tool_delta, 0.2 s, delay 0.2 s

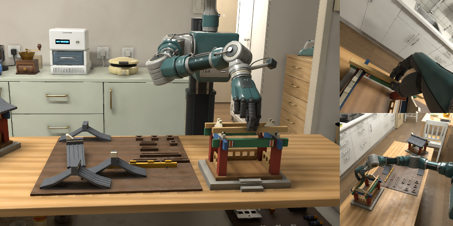R 241 300 1038, 5 100 -5, 8 -6 -100, 5, tips 15 36 124, 24 55 126, 7 57 125, -10 43 56, -22 41 51. Base. Camera 480, 1 25 97, 100 -3 0

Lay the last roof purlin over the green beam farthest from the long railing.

R500501502501501500495t502515495i498491497m499493497r500499500l501499501 B500500500
